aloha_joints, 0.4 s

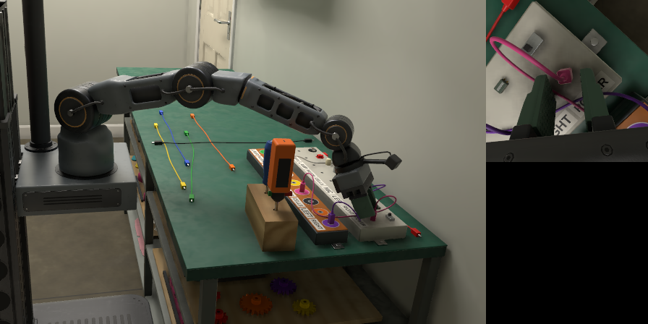R joints 33 65 41 -5 44 9, 660 -404 58, 38 -32 -87, -64 -77 0, 28. Torso joints 418. Base. Camera 41 -1372 576, 29 89 -36, 96 -28 8
[0.576, 1.133, 0.724, -0.089, 0.775, 0.166, 0.30, 0.418, 0.000, 0.000, 0.000]

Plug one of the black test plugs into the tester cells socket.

[0.572, 1.039, 0.833, -0.093, 0.760, 0.173, 0.30, 0.418, 0.000, 0.000, 0.000]
